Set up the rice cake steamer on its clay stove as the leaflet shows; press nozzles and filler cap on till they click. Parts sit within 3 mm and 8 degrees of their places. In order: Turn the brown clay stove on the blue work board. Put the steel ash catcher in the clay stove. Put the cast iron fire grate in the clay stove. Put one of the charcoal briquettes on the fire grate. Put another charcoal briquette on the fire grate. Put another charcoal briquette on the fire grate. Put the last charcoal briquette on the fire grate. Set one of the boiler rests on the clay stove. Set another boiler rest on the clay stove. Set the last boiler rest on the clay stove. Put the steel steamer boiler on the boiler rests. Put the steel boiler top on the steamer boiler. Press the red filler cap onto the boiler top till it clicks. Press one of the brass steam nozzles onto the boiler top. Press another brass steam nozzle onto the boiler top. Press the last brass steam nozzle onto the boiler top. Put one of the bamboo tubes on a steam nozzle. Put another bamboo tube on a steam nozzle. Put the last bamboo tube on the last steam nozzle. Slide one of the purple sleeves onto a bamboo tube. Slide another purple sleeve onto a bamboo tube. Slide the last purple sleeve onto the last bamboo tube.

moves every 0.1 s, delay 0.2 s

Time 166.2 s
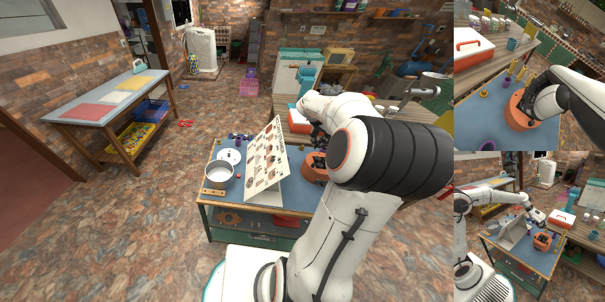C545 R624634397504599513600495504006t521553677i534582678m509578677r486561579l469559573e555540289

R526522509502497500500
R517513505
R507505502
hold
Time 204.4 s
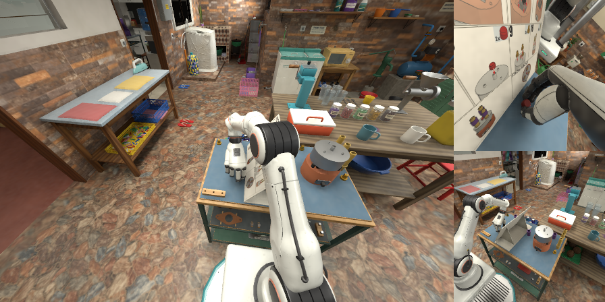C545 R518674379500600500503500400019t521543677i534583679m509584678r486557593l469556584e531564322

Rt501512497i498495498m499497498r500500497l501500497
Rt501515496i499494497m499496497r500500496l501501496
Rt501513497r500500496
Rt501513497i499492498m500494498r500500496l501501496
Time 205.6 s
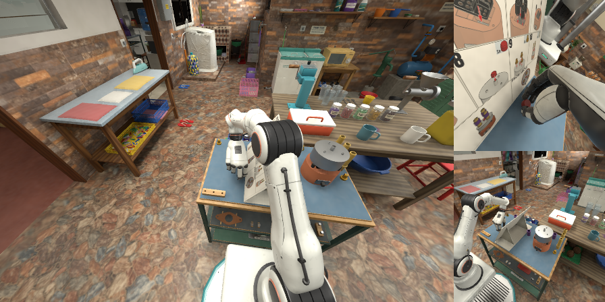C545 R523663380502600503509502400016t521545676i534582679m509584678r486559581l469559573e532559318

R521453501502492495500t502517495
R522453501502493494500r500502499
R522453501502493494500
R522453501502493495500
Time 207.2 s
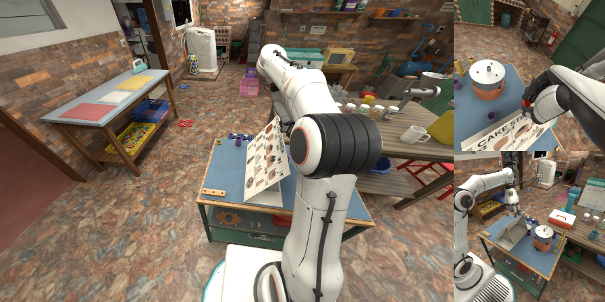C545 R576601383513598514552505415016t521546676i534582678m509584678r486561579l469559573e545542296

R551512501497495502500
R552514501497494502500
R551514501496495502500
R551514502496495502500
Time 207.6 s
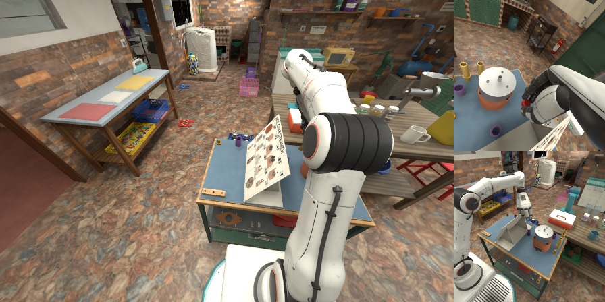C545 R601607384507599508559503420016t521546676i534582678m509584678r486561579l469559573e552545300

R552515503497495502500
R550515502497495503500
R546514502496496503500
R536511502497497502500
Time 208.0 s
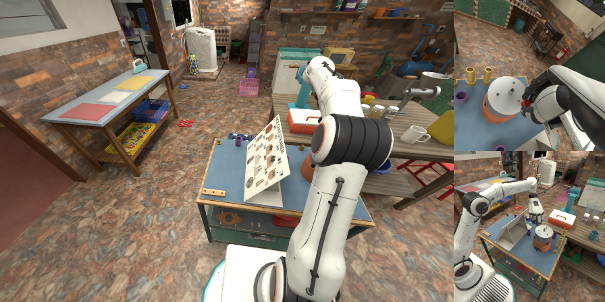C545 R622614384501600502565501424016t521546676i534582678m509584678r486561579l469559573e561550306

R527508501499497501500
R514503500
R504501500500500499500
hold
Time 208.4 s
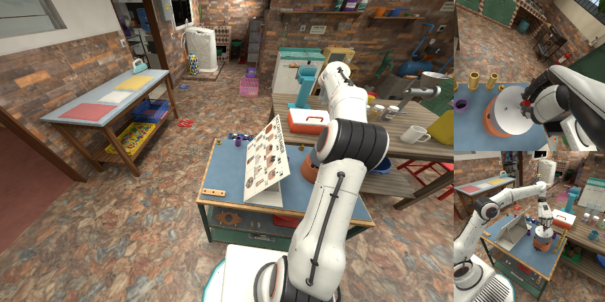C545 R631617385498600500567501426016t521546676i534582678m509584678r486561579l469559573e567556311

hold
hold
hold
R499499499
hold
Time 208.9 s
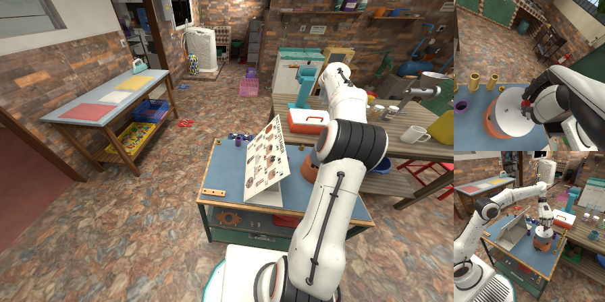C545 R631617385499600499567500426016t521546676i534582678m509584678r486561579l469559573e567556311

R499498499
R499499499
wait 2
R500500499501500500500
R499502499502500499500
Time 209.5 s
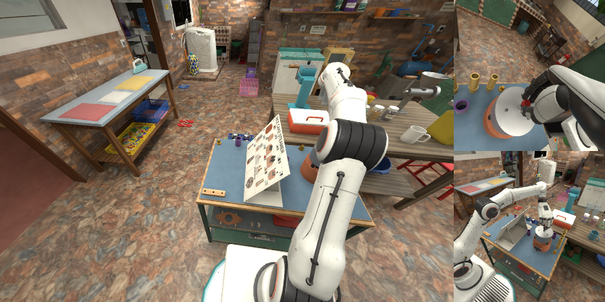C545 R631617385499600500567500426016t521546676i534582678m509584678r486561579l469559573e566556311

R499504499503500499500
R499505499
R499505499501500499500
R499505499
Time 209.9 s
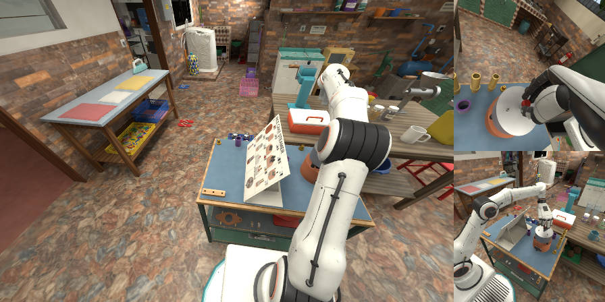C545 R631619385500600502567501426016t521546676i534582678m509584678r486561579l469559573e566554309

R499504499
R500504499
R500505499
R500505499
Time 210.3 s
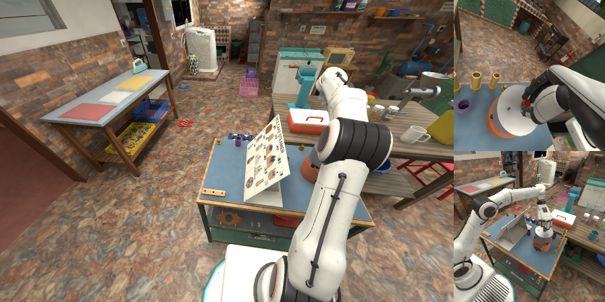C545 R631621385501600503567501426016t521546676i534582678m509584678r486561579l469559573e565554309

R499505499
R499507499
R499508499
hold
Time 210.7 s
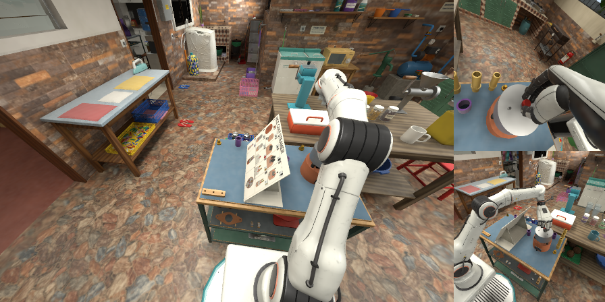C545 R631622386502600503567501426016t521546676i534582678m509584678r486561579l469559573e566554309

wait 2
R499506499
R499503499
R499501499
R499499499
hold
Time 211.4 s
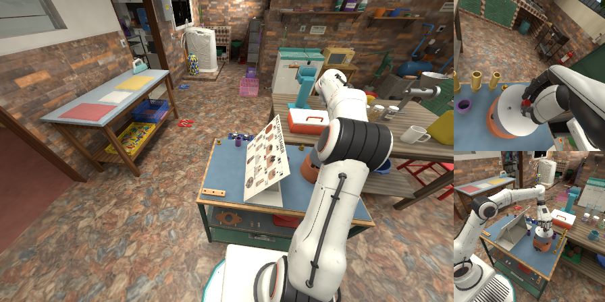C545 R631622385501600503567501426016t521546676i534582678m509584678r486561579l469559573e565554309

hold
Rt501514496m500493497
Rt500506499i499496499m500497499
Rt500499500i500501500m500501500
Rt500499500i500501500m500501500
Rt500499500i500502500m500502500
Rt500498500i500502500m500502500
Rt500496500i500505500m500505500r500500501l500500501
R500497499t500490500i500513500m500510500r500499502l500500504
R500487499t500492500i499513499m500510500r500497509l500498504
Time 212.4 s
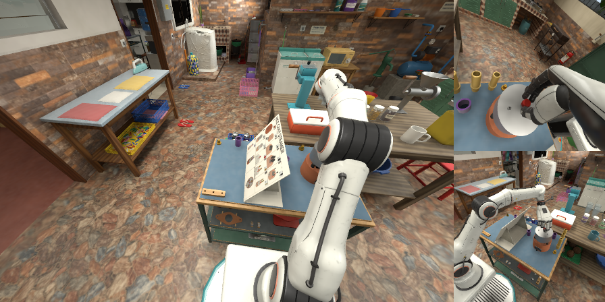C545 R631622385501600502567501426024t521542677i535586679m509588678r486561580l469559573e565554309

R500475499t500496500i499508499r500498506l501497508
R498462500500499500500r500496506l501498505
R494455502500497500500r500498505l500501504
R481460508500491500500l500500502
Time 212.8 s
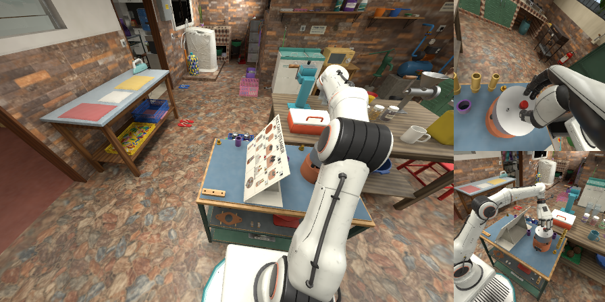C545 R631615385501600503567501426042t521535677i534598678m509598678r486558587l469556580e565554309

R469471514500486500500i500499500l501500502
R461482517499483500500r500501502
R460491517499482500500r500501502l501499501
R459496518500481501500l500499501
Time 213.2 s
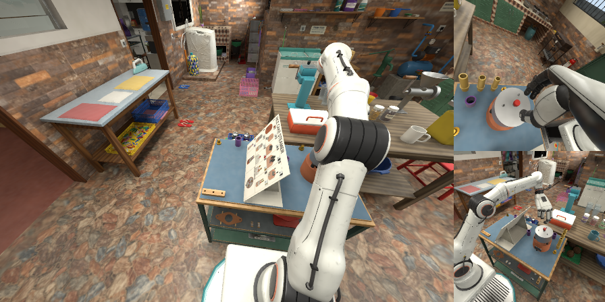C545 R619599391501600502580501440042t521535677i534597678m509598678r486556592l470557583e560551307

R459498518501482501500l500499501
R460500517501482501500
R460501517501482500500
R459502518501482500500
